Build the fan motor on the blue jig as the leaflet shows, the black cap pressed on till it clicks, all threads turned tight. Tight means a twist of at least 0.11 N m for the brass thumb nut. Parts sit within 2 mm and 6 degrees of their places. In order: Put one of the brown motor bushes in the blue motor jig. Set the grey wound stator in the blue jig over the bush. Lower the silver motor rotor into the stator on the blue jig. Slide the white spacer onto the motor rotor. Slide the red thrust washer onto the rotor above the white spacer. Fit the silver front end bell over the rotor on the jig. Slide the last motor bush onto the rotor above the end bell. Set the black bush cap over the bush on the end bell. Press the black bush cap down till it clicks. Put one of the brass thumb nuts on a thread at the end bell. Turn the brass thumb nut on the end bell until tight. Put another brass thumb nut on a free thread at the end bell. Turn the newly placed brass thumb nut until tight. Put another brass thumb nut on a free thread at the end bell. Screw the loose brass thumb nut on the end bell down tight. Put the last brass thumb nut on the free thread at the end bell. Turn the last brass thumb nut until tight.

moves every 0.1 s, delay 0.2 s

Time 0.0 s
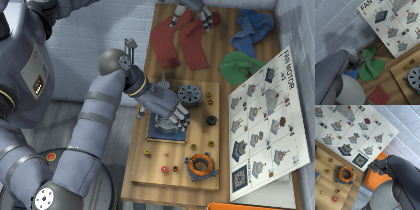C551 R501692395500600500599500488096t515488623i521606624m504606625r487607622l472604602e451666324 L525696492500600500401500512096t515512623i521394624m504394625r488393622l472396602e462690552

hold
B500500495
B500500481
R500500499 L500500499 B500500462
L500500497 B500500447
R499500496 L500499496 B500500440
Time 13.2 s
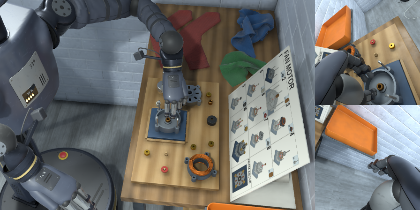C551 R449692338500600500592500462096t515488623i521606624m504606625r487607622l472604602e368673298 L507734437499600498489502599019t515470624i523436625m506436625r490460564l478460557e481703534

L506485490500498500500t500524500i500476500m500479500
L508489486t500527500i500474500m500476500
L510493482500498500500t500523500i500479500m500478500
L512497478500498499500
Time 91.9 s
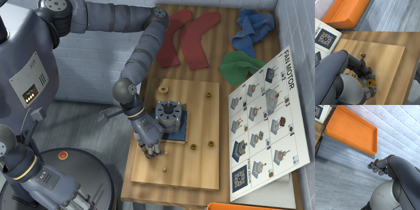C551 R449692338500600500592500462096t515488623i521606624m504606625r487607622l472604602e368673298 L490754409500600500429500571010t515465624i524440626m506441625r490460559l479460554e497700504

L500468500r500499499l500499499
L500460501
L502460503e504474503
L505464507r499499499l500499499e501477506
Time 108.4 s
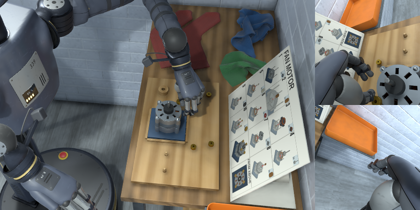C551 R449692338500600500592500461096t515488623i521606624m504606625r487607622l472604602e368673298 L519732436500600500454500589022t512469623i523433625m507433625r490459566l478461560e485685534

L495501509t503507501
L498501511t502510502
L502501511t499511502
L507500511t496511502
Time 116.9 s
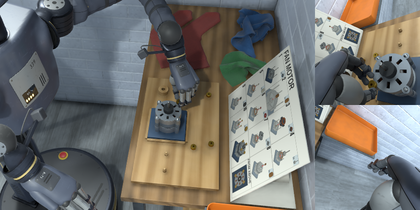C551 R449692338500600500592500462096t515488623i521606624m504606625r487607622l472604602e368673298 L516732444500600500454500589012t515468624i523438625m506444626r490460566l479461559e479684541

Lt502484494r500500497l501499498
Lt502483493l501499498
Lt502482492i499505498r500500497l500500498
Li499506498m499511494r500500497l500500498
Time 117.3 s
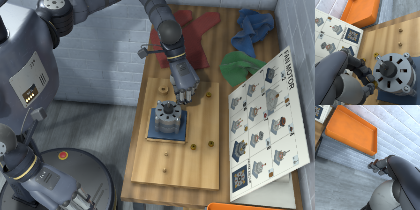C551 R449692338500600500592500462096t515488623i521606624m504606625r487607622l472604602e368673298 L516731444500600500454500589000t515459622i523444623m506444625r490460561l479460555e479684541

Lt503481491m499512494
Lt503480491i499507498r500499498l500499498
Lt503479489i499507497m501510494
hold
Lt503478489i498508497m500509495r500499498l500499499
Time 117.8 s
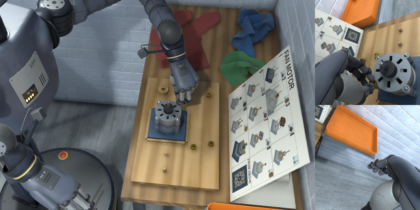C551 R449692338500600500592500462096t515488623i521606624m504606625r487607622l472604602e368673298 L516731444500600500454501589000t516459622i523444623m504449623r490459558l479460553e479684541

hold
hold
L499505499m500504497r499499499l500499499
L500507499500501500500
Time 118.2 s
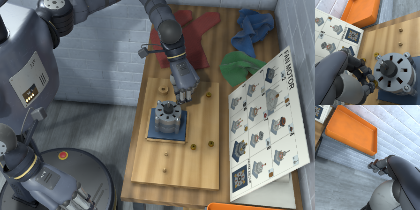C551 R449692338500600500592500462096t515488623i521606624m504606625r487607622l472604602e368673298 L516731444500600499454501589000t516458622i522443623m505454620r490458557l478459551e479684541

L500509499501505500500
L500511499501512501500
L500511499501523501500
L500511499501534501500
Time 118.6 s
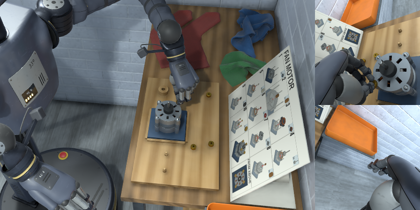C551 R448692338500600500592500462096t515488623i521606624m504606625r487607622l472604602e368673298 L516731444501600499459501591000t516458622i522443623m505454620r490458556l478458551e479684541

L499511499501539501500e513503485
L499511499501540501500
L499511499501541500500
L499511500501538500500
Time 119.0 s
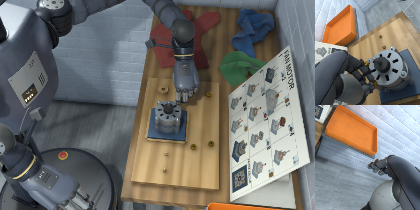C551 R448692338500600500592500462096t515488623i521606624m504606625r487607622l472604602e368673298 L516731444501600499507501600000t516458622i522443623m505454619r490458556l478458551e484685536

L499511500501524501500
L498511500501510501500
hold
hold
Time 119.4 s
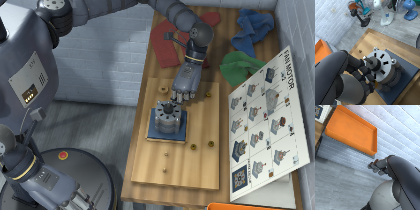C551 R448692338500600500592500461096t515488623i521606624m504606625r487607622l472604602e368673298 L517731444501600499547501588000t518459622i522443623m505455619r490458556l478458551e488687529

L498505500
L498500500502498501500t501479490m500501500r500499500
L498499500501482501500t500486494i500505498m501497502r500500502l500501501
L497499499500465500500t499501500i501499500m501488504r500502506l501502505
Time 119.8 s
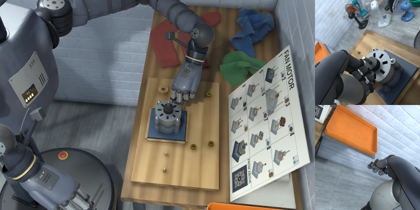C551 R449692338500600500592500461096t515488623i521606624m504606625r487607622l472604602e368673298 L517731444500600499548501588000t517459622i522443623m505455619r490458556l478458551e488687529

L497499499500457499500t498511503i501493502m501482506r500502505l501503506e482490524
L498499499500456500500t500513503m501485505r500502507l501502507
L500500499500458500500t500512503i501493502m501489503
L500501499499462500500t500505501i501498501m501492502r500500504l500500502
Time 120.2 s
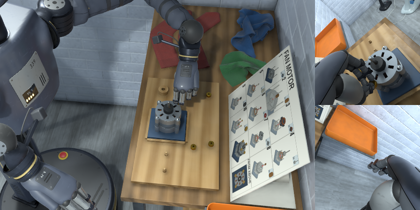C551 R448692338500600500592500462096t515488623i521606624m504606625r487607622l472604602e368673298 L516731444500600501499499600007t515463623i523439624m506443623r490459561l478461556e481684539

L500500500499475500500m500497500l500500501
hold
Lm500501500
Li500500499m500501500
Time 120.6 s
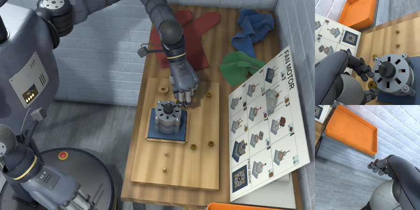C551 R449692338500600500592500462096t515488623i521606624m504606625r487607622l472604602e368673298 L516731444500600500456500590021t515471625i524435626m507434626r490460566l478461559e479683541

Li500501499
L501501500m500501500
L501502500
hold
L500502500501499500500
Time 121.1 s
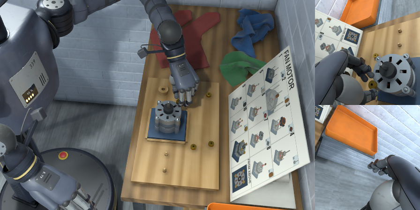C551 R449692338500600500592500462096t515488623i521606624m504606625r487607622l472604602e368673298 L516731444500600500455500589020t515471625i524436625m506436625r490460566l478461559e479683541

Lt500495499i500502500m500504500
L500501500500500500500t500493499i500504500m500505500
Lm500505500
Lt500500499i500504500m500505500
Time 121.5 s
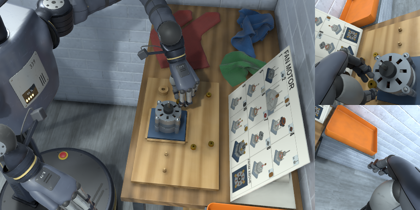C551 R449692338500600500592500462096t515488623i521606624m504606625r487607622l472604602e368673298 L516732444500600501454499589015t515469625i524438625m506439625r490460566l478461559e480683541

Lt500501500i500504500m500505500
Lt500499500i499500500m500501500
Lt501486496i499504498m500504497r500500499l501500499
Lt503474490i498508496m499509494r500500497l501500497
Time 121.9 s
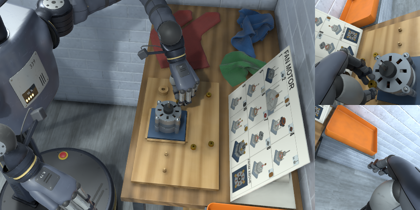C551 R449692338500600500592500462096t515488623i521606624m504606625r487607622l472604602e368673298 L516732443500600500454500589013t515470625i524441625m506443626r490460566l478461559e480683541

Lt504466485i498514494m499514492
Lt503470487m499513493r500500497
L500502499500500500500t502479491i498509497m499512494r500500497l501499497
Lt502478490
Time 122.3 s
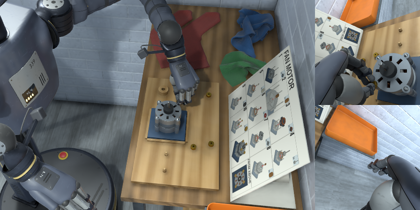C551 R448692338500600500592500462096t515488623i521606624m504606625r487607622l472604602e368673298 L516731444500600500454500589001t516460622i524445623m507444625r490460563l479461557e480683541

Lt502477489i498509496m499512493r500500497
L500503500t503476488i498509496m499513493r500499497l500500498
hold
hold
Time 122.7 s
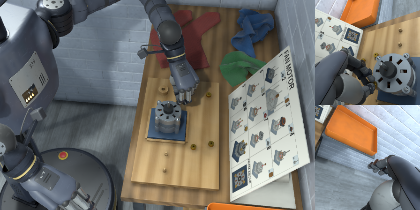C551 R448692338500600500592500462096t515488623i521606624m504606625r487607622l472604602e368673298 L516731444500600500454500589000t516460622i523446623m506444625r490460560l479460554e479683541

L500505500m501510494r500499498l500499498
L500507500500501500500
L500508500500505500500
L499510499501511501500r500499499l500499499
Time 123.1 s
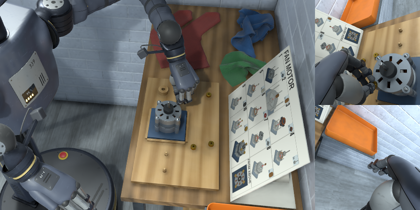C551 R448692338500600500592500462096t515488623i521606624m504606625r487607622l472604602e368673298 L516731444501600500455501589000t517460622i523445624m505447624r490458557l479459552e479683541

L499511499502523501500
L499511499502534501500
L499511499501539501500
L498511500501540501500
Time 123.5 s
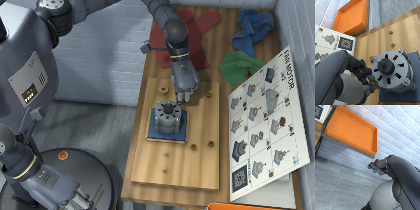C551 R448692338500600500592500462096t515488623i521606624m504606625r487607622l472604602e368673298 L517731444501600500478500597000t519459622i523444623m506448623r490458556l478458551e480684540

L498511500501541501500e517506478
L499511500501538500500e517506476
L499511500501525500500m500499501r499499499e511503484
Le505503492
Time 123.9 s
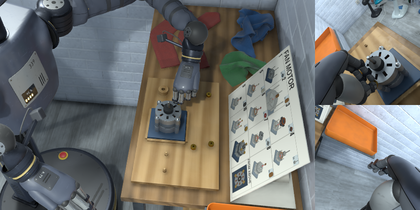C551 R448692338500600500592500461096t515488623i521606624m504606625r487607622l472604602e368673298 L517731443501600499535500594000t521460622i522444624m505456618r490458556l478458551e486686533

hold
hold
L499505501
L499499501501498501500t498477489
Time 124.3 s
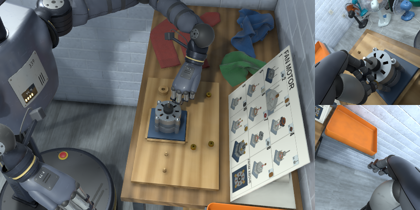C551 R448692338500600500592500462096t515488623i521606624m504606625r487607622l472604602e368673298 L517731443501600499548500588000t522460622i522444623m505455619r489457556l478458551e489686529

L499498500501482500500t497484494i500507498m500496502r500501502l500501501
L498498500500467500500t496501500i501499500m501487505r500502506l501501503
L497496500499468499500t495511502i501493501m501482506r501503507l501502507
L498495499500476500500t497513502i500492501m501485504r500502507l501501505
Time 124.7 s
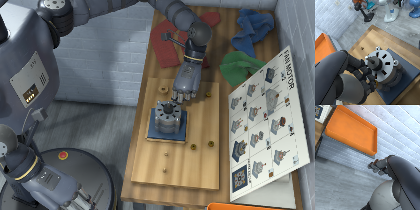C551 R449692338500600500592500462096t515488623i521606624m504606625r487607622l472604602e368673298 L517731444500600501524499597000t518458622i523443624m506451621r490458558l478459552e485685534

L500498499500487500500
Lr500500502l500500502
Lr500500502
L500499501l500500502
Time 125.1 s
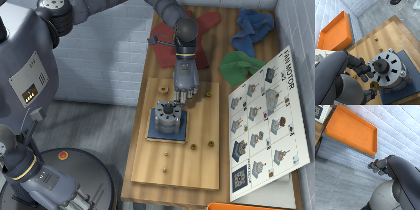C551 R449692337500600500592500462096t515488623i521606624m504606625r487607622l472604602e368673298 L516730443500600500501500600020t515471624i523436625m506436625r490460564l479460557e482684538

L500499499t500504500i500496500m500496500
L503495493500499500500t500504500m500495500
L506492484500498500500l500501501
L511496472500497500500e518495477
